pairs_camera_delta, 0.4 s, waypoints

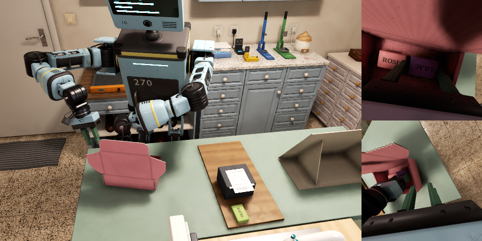R -364 88 1123, 24 91 34, -94 14 30, 30. L -242 211 1137, -5 95 32, -99 -9 9, 78. Base. Camera 870, 2 -82 -57

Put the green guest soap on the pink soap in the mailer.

R: position x=+0 y=+0 z=+0 | L: position x=+24 y=-42 z=-33 rotation rx=+0.1 ry=-0.4 rz=-0.4 | base forward=+0 left=+0 turn_left=+0.0
